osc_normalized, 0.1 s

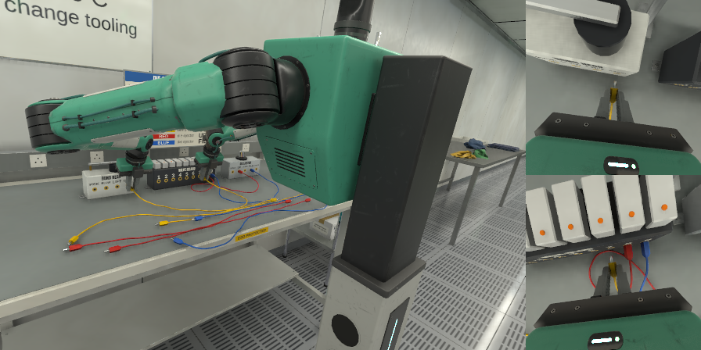R 713 -57 48, 34 -1 -94, -1 -100 1, 13. L 715 244 46, 36 1 -93, 1 -100 -1, 13. Base. Camera -343 573 457, 70 -65 -29, -65 -75 11

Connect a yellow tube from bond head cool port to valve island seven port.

[0.025, -0.006, -0.006, 0.000, 0.000, 0.000, 1.00, 0.025, 0.001, 0.000, 0.000, 0.000, -0.014, 1.00, 0.000, 0.000, 0.000]
